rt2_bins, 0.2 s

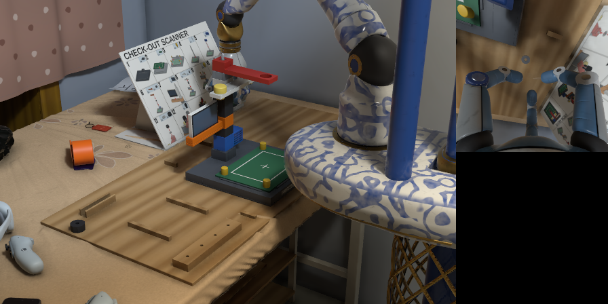R 555 -219 127, -1 0 -100, 96 -26 -1, 33, tips 0 -25 132, 21 12 132, -21 12 132. Base. Camera -429 1369 829, 48 -77 -42, -85 -53 -1

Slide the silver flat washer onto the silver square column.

0 122 124 107 128 129 126 195 128 128 128 128 128 128 128 128 128 128 128 128
